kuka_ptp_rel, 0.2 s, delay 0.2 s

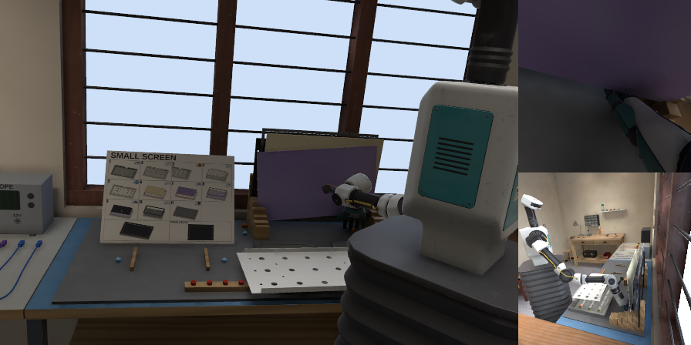R joints 28 25 53 0 -65 53, 496 -525 838, -8 15 -99, 46 -87 -17, 29, tips 55 104 74, 27 144 96, 5 154 102, -18 145 98, -39 122 85. Torso joints 449. Base. Camera -247 823 1433, 64 -73 -25, -74 -67 8

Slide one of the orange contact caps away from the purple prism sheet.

PTP_REL {A1 -1.64, A2 -0.87, A3 0.76, A4 -3.30, A5 2.15, A6 2.37}
GRIP(28.9)
SET_index({index_x -0.5, index_y 0.0, index_z 1.3})
